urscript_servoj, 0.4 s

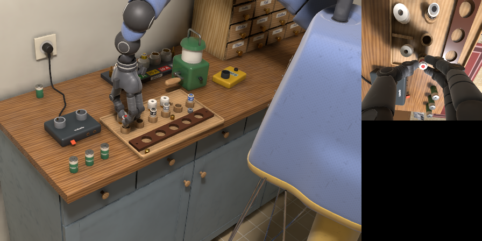R joints 117 -2 -113 108 -59 19 29, 588 212 930, 0 0 -100, -99 17 0, 11, tips 0 -18 176, 15 15 178, -15 17 178. Torso joints 629. Camera -201 1221 1817, 41 -71 -57, -83 -55 9
servoj([2.0482, -0.0392, -1.9704, 1.8778, -1.0357, 0.3305, 0.5066])
rq_move(236)
set_thumb([0.000, -0.018, 0.176])
set_index([0.015, 0.015, 0.178])
set_middle([-0.015, 0.017, 0.178])
set_torso([0.629])

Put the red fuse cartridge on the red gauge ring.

servoj([2.1349, 0.0392, -1.9364, 1.9019, -1.0643, 0.4218, 0.4551])
rq_move(255)
set_thumb([0.000, -0.013, 0.175])
set_index([0.015, 0.012, 0.177])
set_middle([-0.015, 0.014, 0.177])
